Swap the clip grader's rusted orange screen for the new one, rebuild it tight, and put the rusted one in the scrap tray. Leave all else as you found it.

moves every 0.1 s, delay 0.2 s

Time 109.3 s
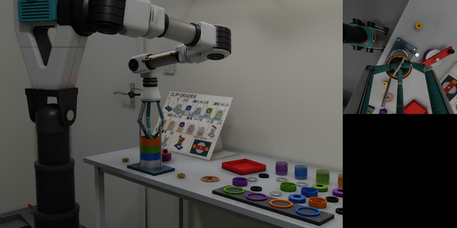C508 R477589692500600500573500568009t500489700i511506699m493505700e532497622

R498487499t500507498i496497498
R499476499i498496499m504493498
R499466500501500499500
R506462503
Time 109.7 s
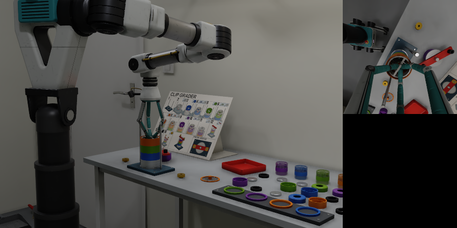C508 R476588692500600500573500568005t500490699i507505698m494505699e532496622

R517462508
R534473516
R548492523499500500500e506491492
R553516525e502502496
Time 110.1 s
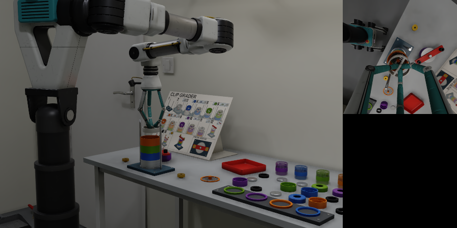C508 R479577693501600501573499568005t500490699i508505698m495505699e534491621

R549540523e498514499
R541557519i498496499m503493498e494524502
R534566516e491530503
R530565513e489530505
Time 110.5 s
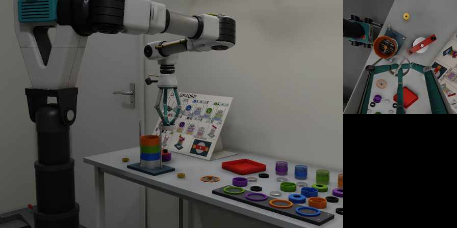C508 R496579701500600500573500568005t500490699i508505698m495505699e535490620

R525561511e487529507
R520553509e487526507
R512545505e488523506
R505534502i499495499
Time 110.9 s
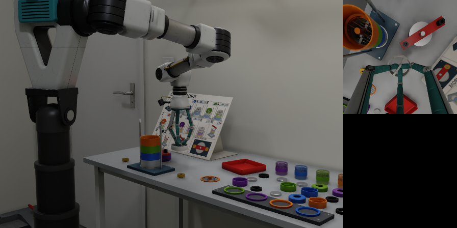C508 R507602706500600499573501568005t500490699i508505699m494504699e531500622

R501523501
R499513500
hold
hold
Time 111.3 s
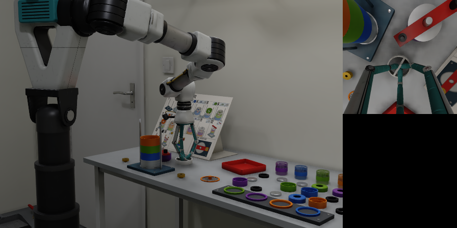C508 R510614707500600499573500568005t500490699i508505699m494504699e527507624

R499499500
Rm501494498
hold
hold
R498499499500498500500t500505498i499497499m500496499
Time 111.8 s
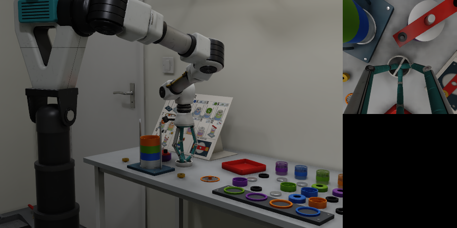C508 R511617708500600500573500568004t500489699i508504699m496504699e527508624

R498499499500497500500t500502500i500499500m500498500
R499499499500497500500t500499500i501500500m499500500
R499497499500497500500t500499500i502501500m499501500
R499491500500500500500t500498500i502501500m498501500
R499484500500503500500t500498500i503501500m497501500
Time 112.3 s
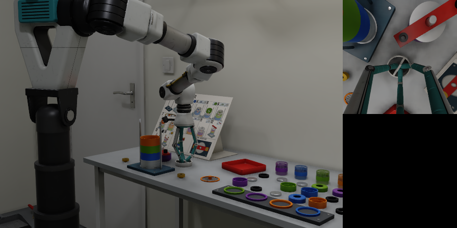C508 R510617708500600500572500570006t500488700i508504699m495504699e527508624

R499473500i502501500
R497465498m496502500
R488457494i501501501m496502501e512479493
R478452489m496501501e513476491
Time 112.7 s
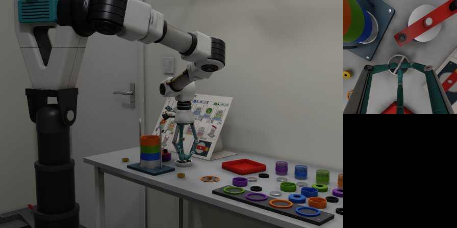C508 R510613708500600500573500569011t500486700i511506699m493506699e528506624

R466450484500500500500e513475490
R459448480
R454448478
R452449476
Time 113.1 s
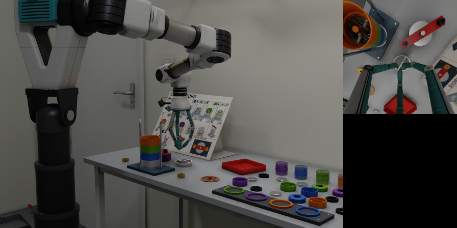C508 R505598705500600501573499568015t500485700i512507699m488507700e532498621

R450457475i501500500
R449468475
R456488478e497497506
R466504484
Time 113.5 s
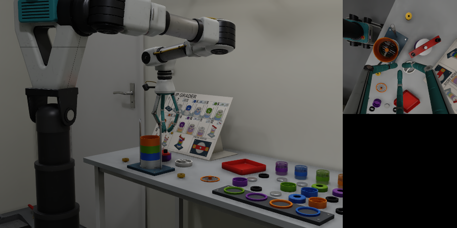C508 R491583698500600501573499568015t500485700i512507700m488507700e535492619

R480514491
R490516495
R496511498
hold
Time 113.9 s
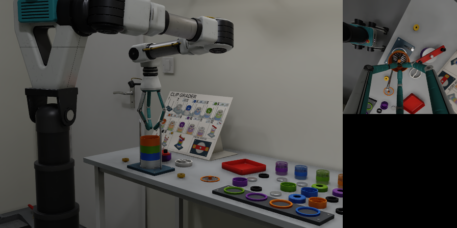C508 R477580691501600500573499568016t500485700i513507700m488507700e534492621

hold
hold
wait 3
R498504500
R498509501
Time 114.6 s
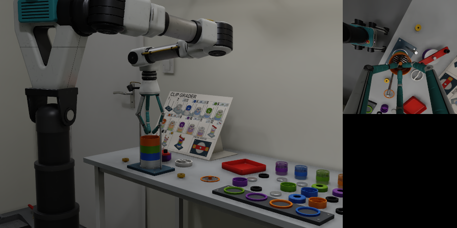C508 R476583691500600500573500568016t500485700i513507700m488507700e533494621

R498516501
R498519500
R498518499
R498514499
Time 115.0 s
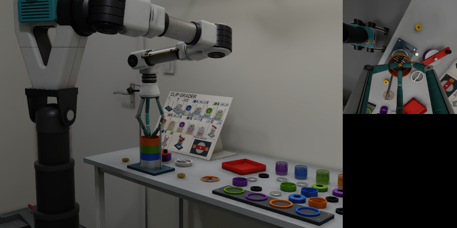C508 R476586691500600500573500568016t500485700i513507700m488507700e533495621

R499508500
hold
R499500500
hold
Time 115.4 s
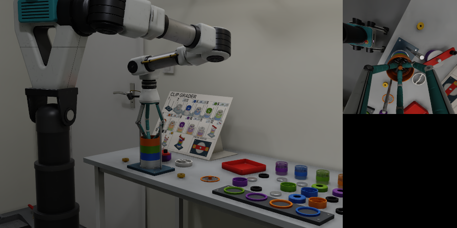C508 R476591691500600500573500568016t500485700i513507700m488507700e532498621

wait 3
Rt500506500i495498500m504497500
hold
Rt500506500i495498500m505497500
Rt500503499i497498499m504498499
Rt500507497i491495496m509495496
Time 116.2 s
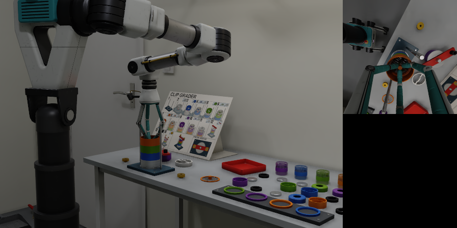C508 R476591691500600500573500568010t500489700i511506700m490506700e532499621

Ri490494495m510494495
R499495500t500507497m510495496
R498487500i491495496
R498476500
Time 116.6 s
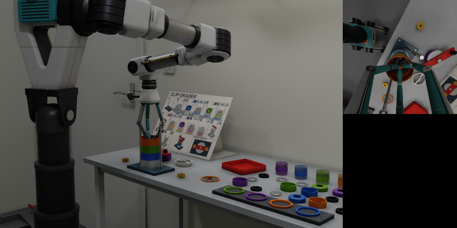C508 R476591691500600500573500568008t500491700i510505699m491505700e532499621

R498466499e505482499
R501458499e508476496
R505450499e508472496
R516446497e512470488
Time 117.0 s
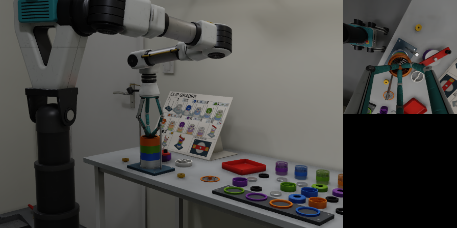C508 R476583691500600500573500568008t500491699i510506699m491505700e533496621

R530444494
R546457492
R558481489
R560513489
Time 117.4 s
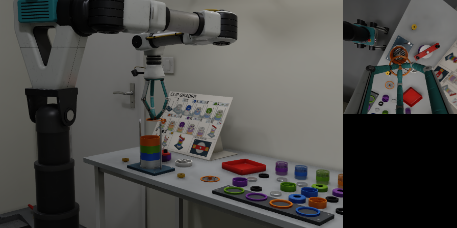C508 R483565690500600501573499568008t500491699i510506699m491505700e536485618

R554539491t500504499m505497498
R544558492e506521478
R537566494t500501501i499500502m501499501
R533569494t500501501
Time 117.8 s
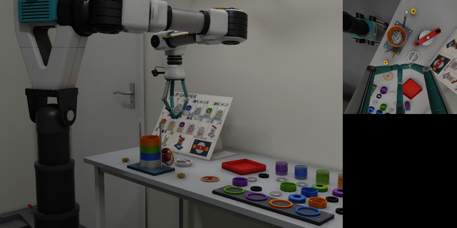C508 R502570687499600500573500568000t500495698i506503698m495503698e542485606

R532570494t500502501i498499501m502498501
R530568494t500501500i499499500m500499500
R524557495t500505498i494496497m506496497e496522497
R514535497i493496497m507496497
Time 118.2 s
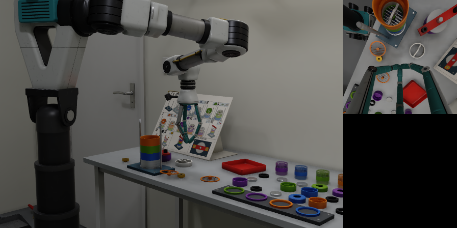C508 R515594685500600500573501568000t500494700i506504700m494503700e542494602

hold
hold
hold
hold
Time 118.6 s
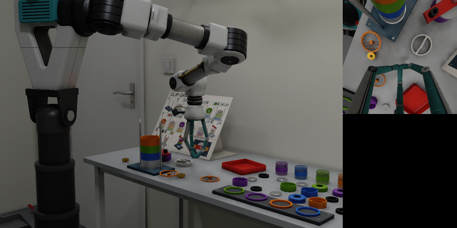C508 R520606684500600500573500568000t500495699i505503699m495503699e541499601

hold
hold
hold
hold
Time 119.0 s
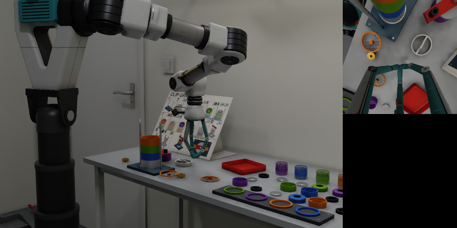C508 R520607684500600500573500568000t500495699i505503699m495503699e541500601

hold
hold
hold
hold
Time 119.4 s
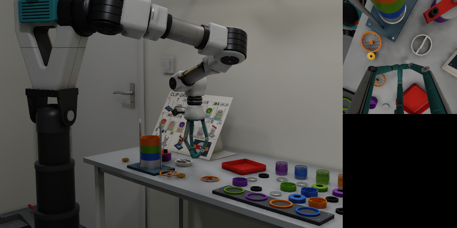C508 R520606684500600500573500568000t500495699i505503699m495503699e541500601

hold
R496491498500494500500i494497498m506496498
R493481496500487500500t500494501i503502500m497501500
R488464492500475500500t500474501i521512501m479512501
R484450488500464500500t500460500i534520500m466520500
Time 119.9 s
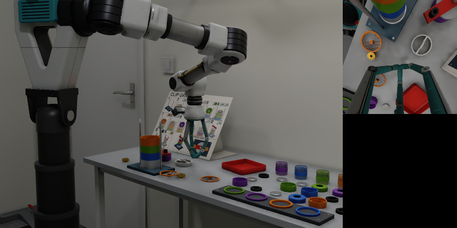C508 R520606684500600500572500569000t500495699i505503699m495503700e541499601

R479436486500454500500t500466499i531518500m468518500
R477430483499447500500t500483499m482510499e509465487
R474431482499443500500e508464487
R471437480499441500500
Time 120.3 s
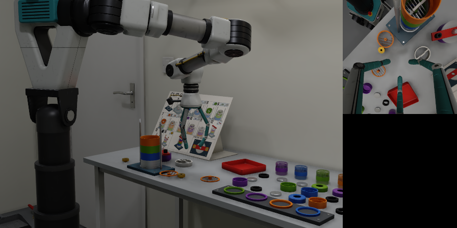C508 R516594681500600501548499588061t500461700i531518700m469518700e544492597

R463453474499444500500
R457470469499450500500
R460497471499462500500
R470520478499474500500
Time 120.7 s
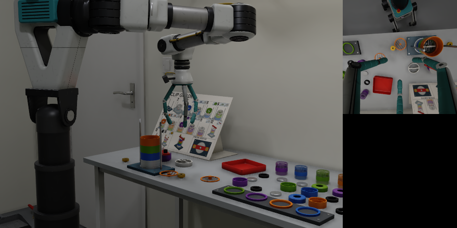C508 R508572675500600501483499599084t500452699i542524700m458524700e546481593

R482537487499486500500e499517500
R491543494e498518502
R496545498e497520503
R498545499e497520502
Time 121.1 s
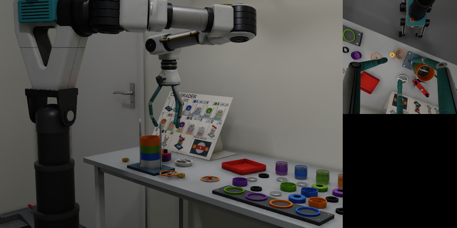C508 R495573666500600500442500581084t500452699i542524700m458524700e546484592

R499545500
R499545499
R499545500
R499544499
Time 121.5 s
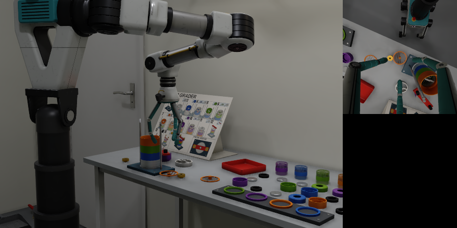C508 R494589665500600499441501580084t500452699i542524700m458524700e545490594

R499538500
R499530499
R499517499
R498507499
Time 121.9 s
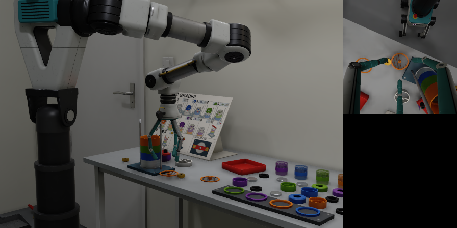C508 R494604665500600499441500581084t500452699i542524700m458524700e543498596

hold
hold
hold
hold
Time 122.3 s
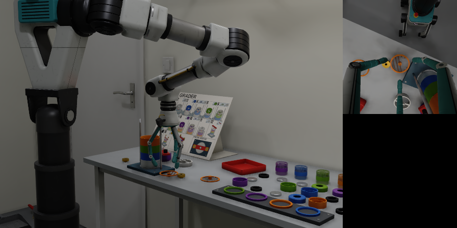C508 R494609665500600500441500581084t500452699i542524700m458524700e542501596

hold
R499505500
R499511500
R499517500e498506502
R499520499e497508502
R499518500e498505502
R499515499e498506501
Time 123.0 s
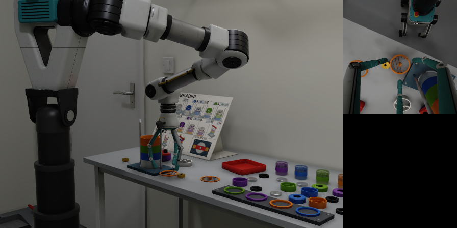C508 R494612665500600500441500581084t500452699i542524700m458524700e542502597

hold
hold
hold
hold
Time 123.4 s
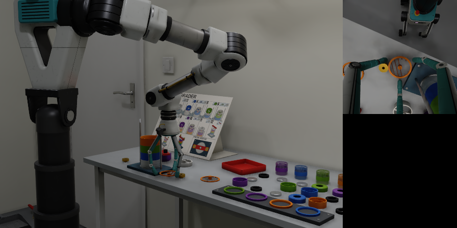C508 R495618665500600500441500581084t500452699i542524700m458524700e541504598

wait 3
Rt500506500i495497500m505497500
Rt500511500i490494500m510495500
Rt500511500i490494500m510494500
Rt500504499i494497499m506497499
Rt500506499i491495498m509495498
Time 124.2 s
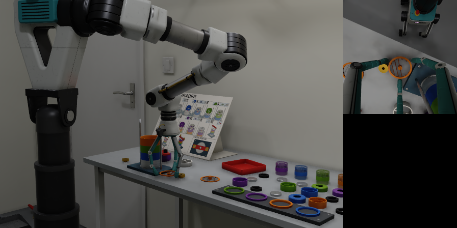C508 R495618665500600500441500581072t500458699i537522700m463521700e541504598

hold
R498495500
R498488500
R499477500
R499467500i492495499
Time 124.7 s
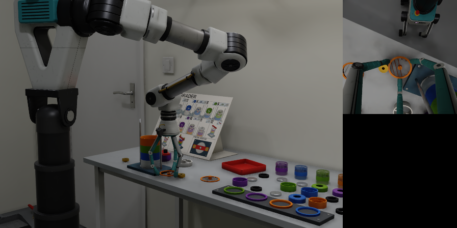C508 R495618665500600500441500581067t500460699i535520699m465520699e541504598

R502456502500502500500
R505446504500506500500
R510437507500510500500e509469490
R513431509500513500500e509466489
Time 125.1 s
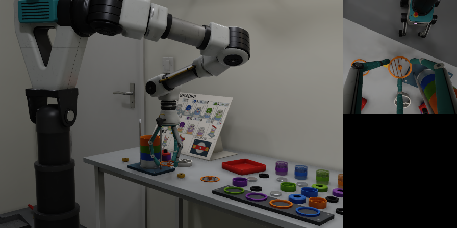C508 R495606666500600500442500581067t500460699i535520699m466520699e543500596

R516429512500515500500e508465490
R519429513499517500500e506466493
R524449516499517500500
R530483521499516500500
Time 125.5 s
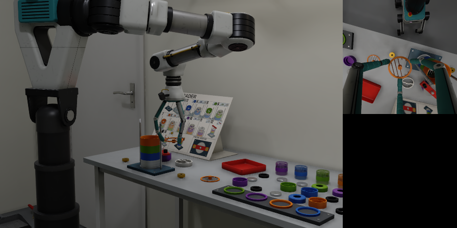C508 R500583669500600501455499589067t500460699i535520699m466520699e545489593

R532521522500516500500
R530548522500516500500
R526562519500517499500
R523567516500516499500e491530516
